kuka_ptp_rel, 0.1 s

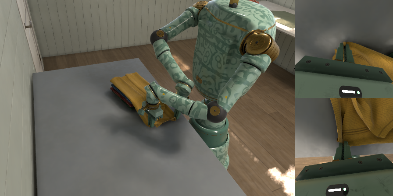R joints 81 -12 -122 87 97 -79 113, 297 79 815, 3 -8 -100, 29 -95 9, 3. L joints 44 17 -59 84 80 -115 -73, 451 98 817, -1 1 -100, 29 -96 -1, 6. Torso joints 376. Base. Camera 795 896 1641, -29 -74 -60, -94 33 5

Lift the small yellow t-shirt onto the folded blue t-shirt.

R: GRIP(0.0)
L: PTP_REL {A1 -0.09, A2 -0.05, A3 -0.06, A4 -0.02, A5 -0.14, A6 0.11, A7 0.00}
L: GRIP(4.7)
